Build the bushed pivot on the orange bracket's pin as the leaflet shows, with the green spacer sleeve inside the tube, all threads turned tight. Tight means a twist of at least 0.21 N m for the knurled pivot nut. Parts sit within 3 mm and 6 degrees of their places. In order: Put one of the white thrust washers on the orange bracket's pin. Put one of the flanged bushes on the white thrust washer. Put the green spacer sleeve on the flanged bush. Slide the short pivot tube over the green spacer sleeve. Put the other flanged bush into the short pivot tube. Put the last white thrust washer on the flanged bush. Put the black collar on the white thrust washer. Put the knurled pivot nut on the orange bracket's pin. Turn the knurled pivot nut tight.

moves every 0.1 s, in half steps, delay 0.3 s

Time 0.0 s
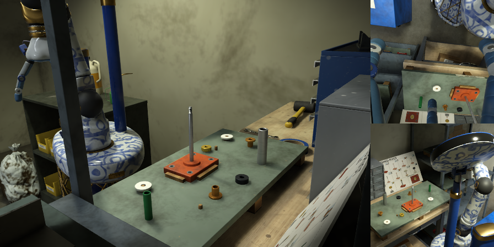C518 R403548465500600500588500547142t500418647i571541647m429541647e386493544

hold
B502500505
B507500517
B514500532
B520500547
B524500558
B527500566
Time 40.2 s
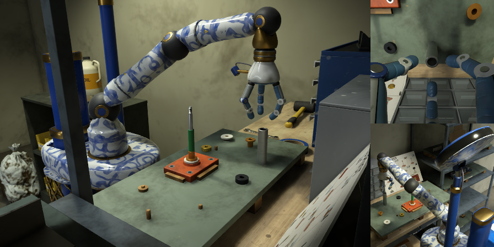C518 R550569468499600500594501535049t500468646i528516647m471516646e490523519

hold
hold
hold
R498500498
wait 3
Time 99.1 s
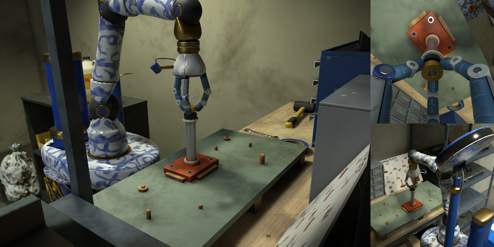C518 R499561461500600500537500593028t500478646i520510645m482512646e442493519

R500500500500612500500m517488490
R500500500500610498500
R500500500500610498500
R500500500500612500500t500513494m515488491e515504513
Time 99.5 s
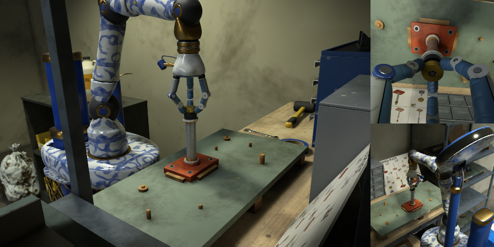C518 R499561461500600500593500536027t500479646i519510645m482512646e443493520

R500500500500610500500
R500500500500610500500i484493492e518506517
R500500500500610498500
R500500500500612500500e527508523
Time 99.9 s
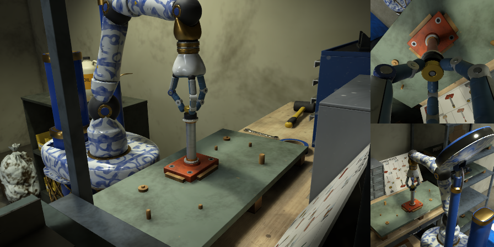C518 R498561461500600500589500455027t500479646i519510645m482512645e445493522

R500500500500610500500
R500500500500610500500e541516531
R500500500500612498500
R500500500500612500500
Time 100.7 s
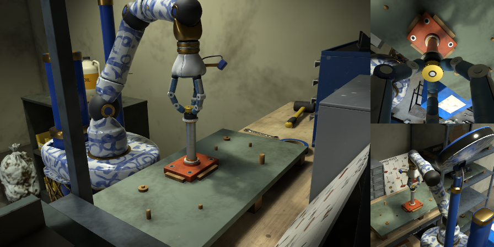C518 R499561461500600500446501416027t500479646i519511645m482511645e459499532

R498502500500610500500i483492492m515487491
R500502500500608500500
R500502500500608500500
R500504500500602502500
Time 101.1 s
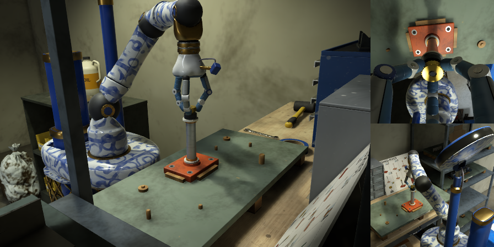C518 R499561461500600500401500483027t500479646i519511645m482511645e471507537

R500502500500564502500e533532500
R500502500502522500500
hold
hold
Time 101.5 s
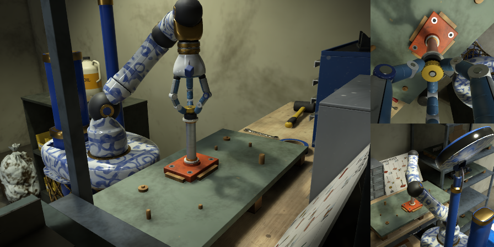C518 R499561461500600499420500559027t500479646i519511645m482511645e481515539

Rt500507497i491496496m508493496
Rt500499500i499500500m501500500
R500502500500496500500i501500500m499500500
R500502500500488500500t500499500i501501500m499501500
R500502500500452502500t500498500i501501500m498500500
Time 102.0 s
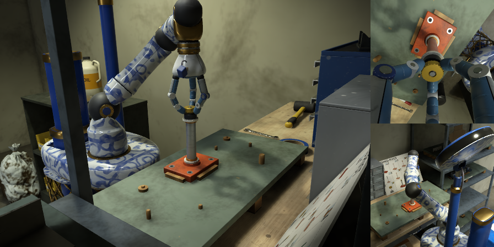C518 R499561461500600500426500567028t500478646i519511645m481511645e483517539

R498500500500414502500t500497500i502501500m498501500
R498498500500394500500i502501500m498501500
R500498500500392498500t500497500m498501500
R502498500500388500500m498501500
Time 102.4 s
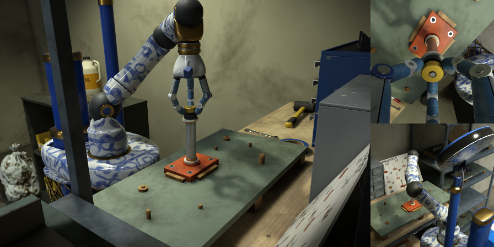C518 R499561461500600500412500547032t500476646i521512646m479512646e481515539

R500498500500390500500i501501501m498501501
R500498500500390500500i501501501e447466482
R498498500500392500500t500499501i501501501
R500498500500390500500m499500500
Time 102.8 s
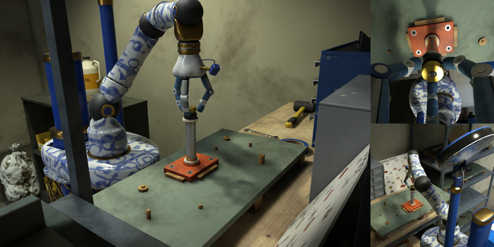C518 R499561461500600500406500467037t500473646i523513646m477513646e470506537

R500498498500390500500i501500500
R500498498500390500500
R500498500500390500500e460482473
R500498500500390500500
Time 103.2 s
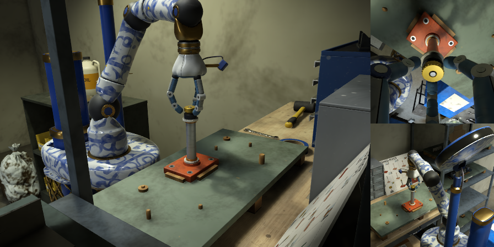C518 R499561461500600500461500408040t500472647i524514647m476514647e458499532

R500500500500390500500
R500500500502392500500
R498498500502390500500
R500498500500388500500e488498490
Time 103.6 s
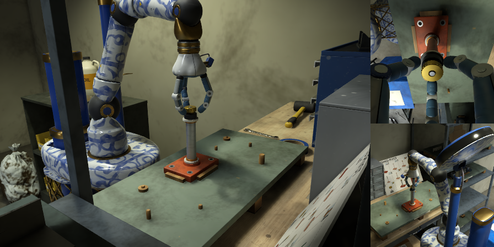C518 R499561461500600500541500409041t500472647i525514647m475514647e449494525

R500500500500390500500
R500500500500392502500
R500500498500390500500
R500500500500388500500
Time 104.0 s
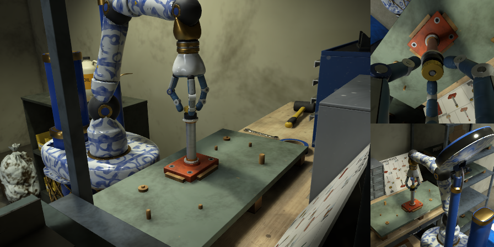C518 R499561461500600500595500469041t500472647i525514647m475514647e444493522

R500500500498390500500
R500498500500390500500
R500498500500390500500
R500500500500388500500
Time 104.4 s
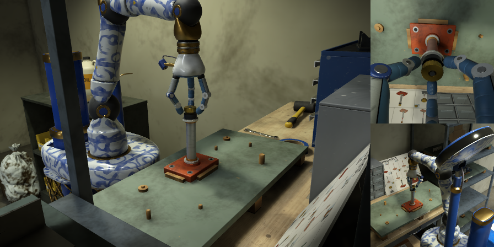C518 R499561461500600500587500550041t500472647i525514647m475514647e443493519

R500500500500396500500
R500500500500436500500
R500500500498478500500e503500505
hold
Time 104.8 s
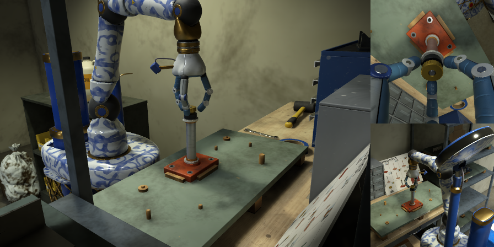C518 R499561461500600500522500598041t500472647i525514647m475514647e441493518

hold
hold
Rt500504500i498499500m502499500
Rt500506500i496498500m504498500
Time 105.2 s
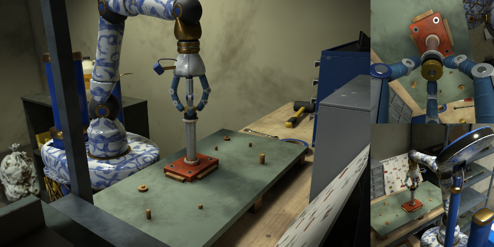C518 R499561461500600500503500600041t500472647i525514647m475514647e441493519

Rt500506500i496498500m504498500
Rt500504500i496498500m504498500
Rt500503499i498499499m502499499
Rt500506497i493497497m507496497
R500500500500508500500t500508496i491495496m509495496
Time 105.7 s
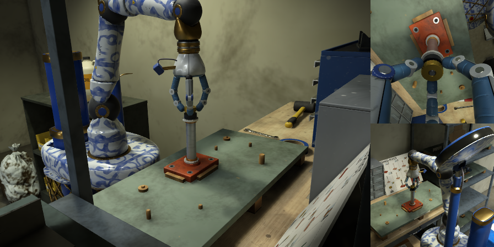C518 R499561461500600500504500600033t500477647i522512647m478512647e441493519

R500500500500546500500
R498498500500588500500t500508497i490495496m509494496
R498498500500608500500t500510496i489494495m511493495
R500500502500610498500t500511496i487493494m513492494
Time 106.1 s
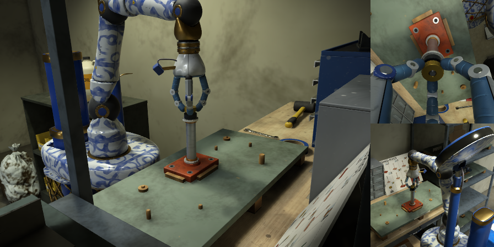C518 R499561461500600500510500599028t500479646i520511646m481512646e441493519

R500500500500610498500t500512495i486492493m514491493
R500500500502612500500e512502508
R500500500502612500500i487493493m513492493
R500500500500610500500t500511495i487493494
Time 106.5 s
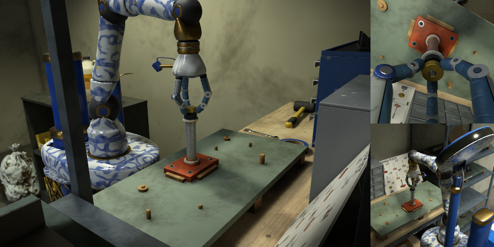C518 R499561461500600499578500563027t500479646i519511646m481511646e442493519

R500500500500612500500e511502512
R500500500500610500500i488493494m512492494
R500500500500610498500
R500500500500610498500e515506515
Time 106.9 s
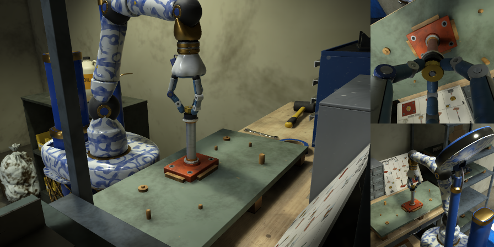C518 R498561461500600500599500484027t500479646i519511646m481511646e444493520

R500500500500610500500
R502500500500610500500i486493493
R500500500500610500500
R500500500500610500500m513491493e538514529
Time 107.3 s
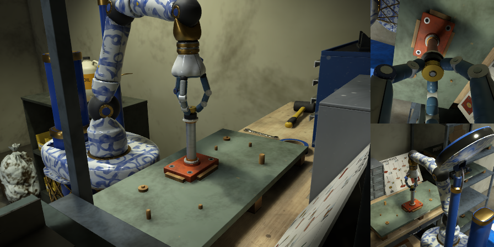C518 R498561461500600500555500417027t500479646i519511646m481511646e446494523

R500500500500610500500
R500500500500610500500
R500502500500612500500
R500502500498610500500e557534531
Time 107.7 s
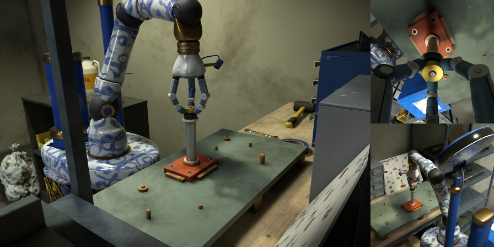C518 R499561461500600500475500403027t500479646i519511645m481511646e453496528

R500502500498610500500
R500502500500610500500
R498502500500612500500t500512495i486491493m514491493
R500502500500610500500
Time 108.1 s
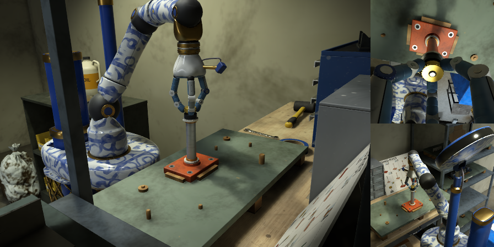C518 R499561461500600500412500453027t500479646i519511645m481511645e464502535

R498502500500610500500
R498502500500604502500i485492493
R500502500500564502500t500513494e535532499
R500502500502522500500
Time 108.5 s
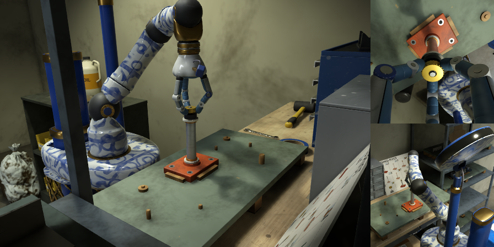C518 R499561461501600500406501533027t500479646i519510645m481511645e475510539

hold
R498502500
Rt500509496i489494495m510493495
Rt500503499i496498499m504497499
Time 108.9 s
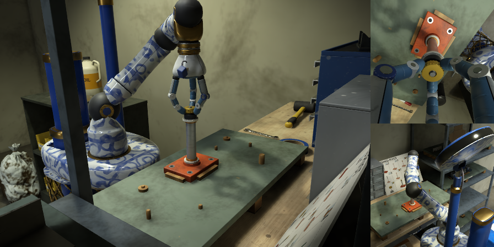C518 R499561461501600500426500567027t500479646i519510645m481511645e482516539

R500502500500496502500t500499500i501500500m500501500
Rt500499500i501501500m499501500
R500502500500490500500t500499500i502501500m499501500
R498502500500454500500t500498500i502501500m498501500
R498500500500414500500t500497500i503502500m497502500
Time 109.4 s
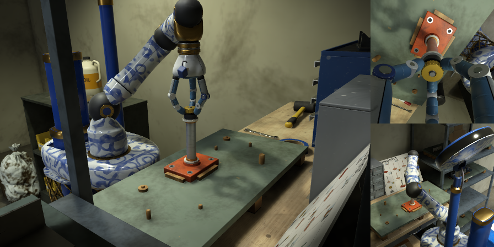C518 R499561461500600500425500567030t500477646i520511646m480511646e482516539

R498498500500396500500t500496500i502501500m498501500
R500498500500392500500m498501500
R500498500500392500500i501501500
R500498500500390500500t500499500m498501500
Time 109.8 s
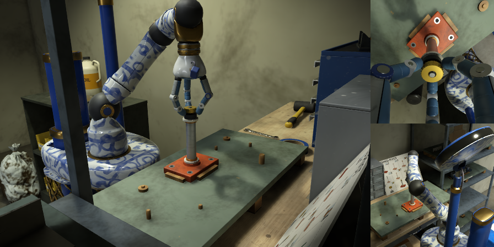C518 R498561461500600500404500529035t500475646i523513646m478513646e478512539

R500498500500388500500i501501501e447466480
R500498500500390500500m499501501
R500498500500392500500
R500498498500392500500
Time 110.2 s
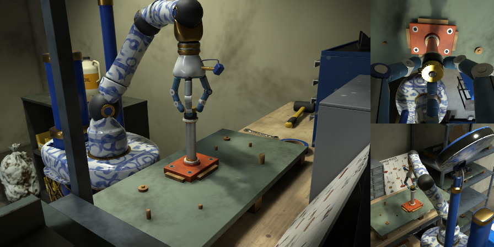C518 R499561461500600500414500449039t500472646i524513646m476514646e466503536

R500498500500392500500
R500498500500390500500e460482473
R500498500502390500500
R500498500502390500500
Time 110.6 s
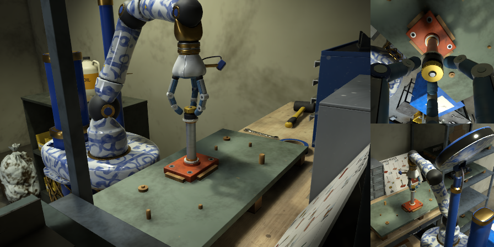C518 R499561461500600500479500402040t500472646i525514647m475514647e455497530

R500498498500390500500
R498500500500390500500
R500500500500392500500
R500500500500390500500e495500493
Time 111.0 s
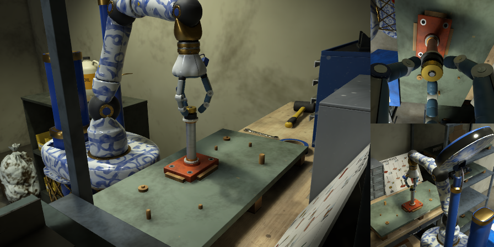C518 R499561461500600500558500418040t500472646i525514647m476514647e447494524

R500500500500390500500
R500500500500390502500
R500498498500390502500
R500498500500390500500
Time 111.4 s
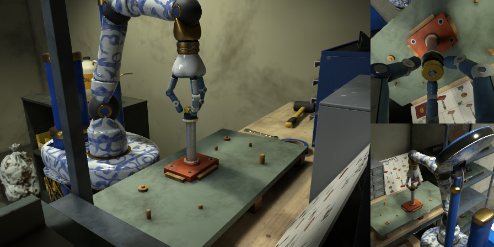C518 R499561461500600500599500487040t500472646i525514647m476514647e444493521

R500500500500388500500
R500500500500390500500
R500500500500392500500
R498498500500396500500
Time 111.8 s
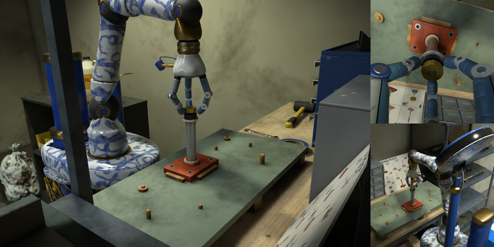C518 R499561461500600500577500564040t500472646i525514647m476514647e442493519

R500498500500434500500
R502500500
hold
R498500500
